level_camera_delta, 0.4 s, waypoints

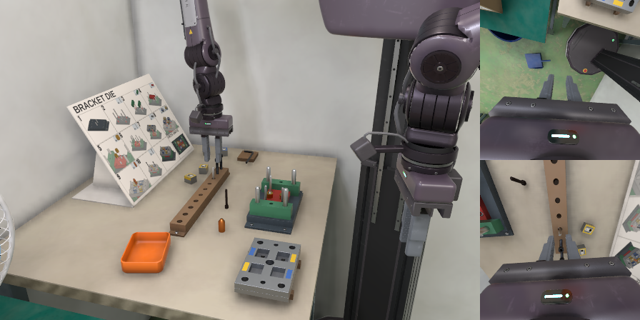R -81 440 1044, 1 100 0, -96 1 27, 22. L 247 345 496, -1 100 0, 14 0 99, 24. Camera 531, 0 39 92, 100 1 0

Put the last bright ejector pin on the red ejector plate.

R500527500500499501500 L500500500500500500500
